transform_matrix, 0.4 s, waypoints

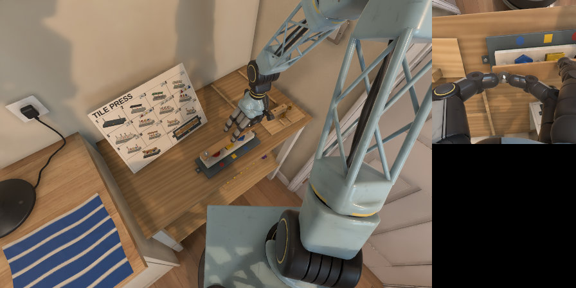R 558 72 909, -4 3 -100, -51 86 5, 14, tips 0 -21 158, 30 99 174, 0 17 161, -30 97 176. Base. Head 1 59. Camera 8 204 1647, 52 1 -85, 2 -100 0
matrix: -0.859 -0.510 -0.041 0.558 -0.512 0.859 0.029 0.072 0.021 0.046 -0.999 0.909; gripper: 0.014; thumb: 0.000 -0.021 0.158; index: 0.030 0.099 0.174; middle: 0.000 0.017 0.161; ring: -0.030 0.097 0.176
base: 0.000 0.000 0.000
head: 0.023 1.023

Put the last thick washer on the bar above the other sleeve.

matrix: -0.859 -0.511 -0.041 0.558 -0.512 0.859 0.028 0.073 0.021 0.045 -0.999 0.909; gripper: 0.000; thumb: 0.000 -0.015 0.155; index: 0.030 0.097 0.176; middle: 0.000 0.008 0.156
base: 0.000 0.000 0.001
head: 0.022 1.025
